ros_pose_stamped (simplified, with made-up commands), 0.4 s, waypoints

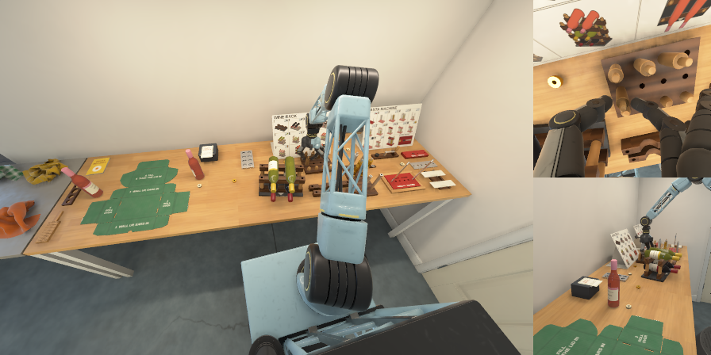R 765 -276 87, -3 -6 -100, -35 -93 7, 30, tips 0 -29 176, 30 123 158, 0 25 178, -30 120 161. Base. Camera 14 186 922, 61 -14 -78, -23 -97 0
pose: {position: {x: 0.7647, y: -0.2761, z: 0.0869}, orientation: {x: 0.983, y: -0.178, z: -0.012, w: 0.032}}
gripper: {position: 0.0303}
thumb: {thumb_x: 0.0000, thumb_y: -0.0286, thumb_z: 0.1760}
index: {index_x: 0.0303, index_y: 0.1234, index_z: 0.1582}
middle: {middle_x: 0.0000, middle_y: 0.0250, middle_z: 0.1780}
ring: {ring_x: -0.0303, ring_y: 0.1204, ring_z: 0.1608}
base: {forward: 0.0000, left: 0.0000, turn_left: 0.000}

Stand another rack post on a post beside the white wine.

pose: {position: {x: 0.7642, y: -0.2775, z: 0.0748}, orientation: {x: 0.984, y: -0.174, z: -0.006, w: 0.032}}
gripper: {position: 0.0305}
thumb: {thumb_x: 0.0000, thumb_y: -0.0285, thumb_z: 0.1761}
index: {index_x: 0.0303, index_y: 0.1252, index_z: 0.1561}
middle: {middle_x: 0.0000, middle_y: 0.0255, middle_z: 0.1781}
ring: {ring_x: -0.0303, ring_y: 0.1254, ring_z: 0.1568}
